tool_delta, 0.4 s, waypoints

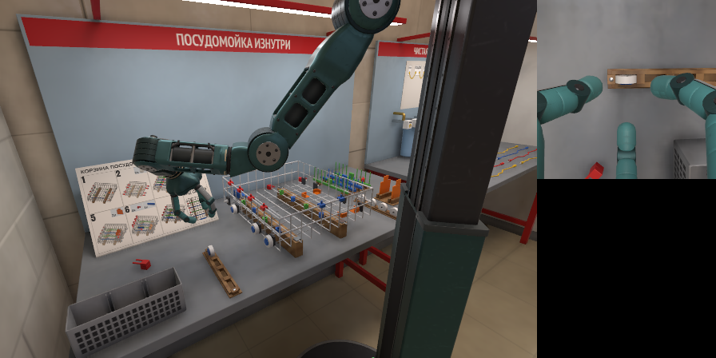R -205 344 680, 30 94 17, 3 17 -98, 48, tips 0 -32 153, 28 16 152, -28 16 153. Base. Camera 505, -1 34 94, 100 4 0

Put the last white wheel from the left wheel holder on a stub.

R465520597500500499499t500500500i500500500m500500500 B500500500
